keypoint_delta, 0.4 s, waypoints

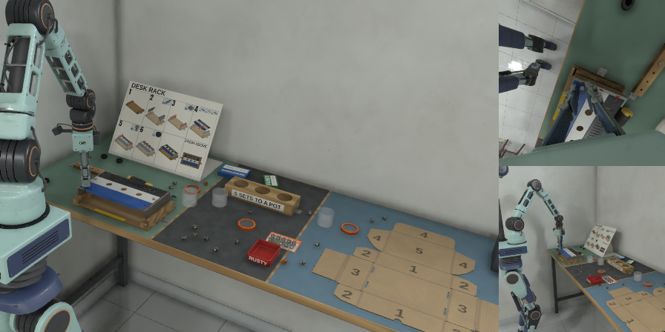R -460 874 1531, 1 100 0, -23 1 97, 17. Base. Camera 962, 4 45 89, 100 -9 0

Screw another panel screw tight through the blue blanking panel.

R500500500524501521474501481 B500500500
